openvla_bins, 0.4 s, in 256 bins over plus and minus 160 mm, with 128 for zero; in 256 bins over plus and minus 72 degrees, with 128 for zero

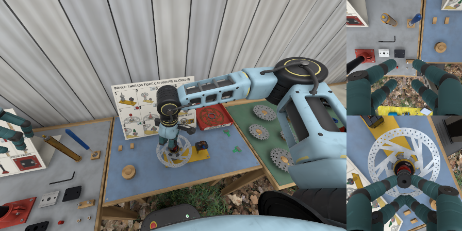R -14 105 507, 0 66 75, -32 71 -62, 14, tips 18 -15 130, 19 15 130, -19 6 130, -19 -4 130. L -410 66 316, 0 66 75, 98 -16 14, 24, tips 19 20 131, 19 -20 131, -19 -20 131, -19 20 131. Base. Camera 1381, 0 -66 -76

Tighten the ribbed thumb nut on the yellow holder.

129 126 130 129 143 145 0 128 128 128 128 128 128 128 128 128 128 128 128 127 128 128 128 128 128 54 128 128 128 128 128 128 128 128 128 128 128 128 128 128 128
